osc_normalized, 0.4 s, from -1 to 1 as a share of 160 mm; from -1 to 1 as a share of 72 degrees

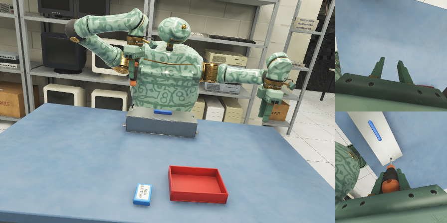R 424 -142 236, 0 1 -100, 96 -28 0, 31. L 519 397 149, 0 0 -100, 100 -1 0, 36. Base. Camera 1380 -23 463, -93 4 -36, 0 99 12

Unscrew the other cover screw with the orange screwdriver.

[-0.015, 0.007, 0.002, 0.007, 0.004, -0.665, 1.00, 0.000, 0.000, 0.000, 0.000, 0.000, 0.000, 0.34, 0.000, 0.000, 0.000]
